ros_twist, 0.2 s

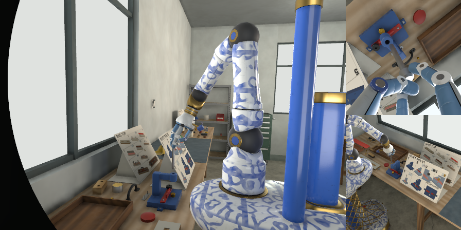R 346 -176 265, 38 20 -90, 79 44 43, 19, tips 0 16 126, 18 8 150, -15 6 149. Base. Camera 103 764 485, 26 -96 -9, -96 -27 2

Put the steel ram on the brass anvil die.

twist: {linear: {x: -0.026, y: -0.004, z: -0.033}, angular: {x: -0.06, y: 0.00, z: 0.00}}
gripper: {position: 0.004}
thumb: {thumb_x: 0.000, thumb_y: 0.000, thumb_z: 0.000}
index: {index_x: 0.000, index_y: 0.000, index_z: 0.000}
middle: {middle_x: 0.000, middle_y: 0.000, middle_z: 0.000}
cmd_vel: {linear: {x: 0.000, y: 0.000}, angular: {z: 0.00}}
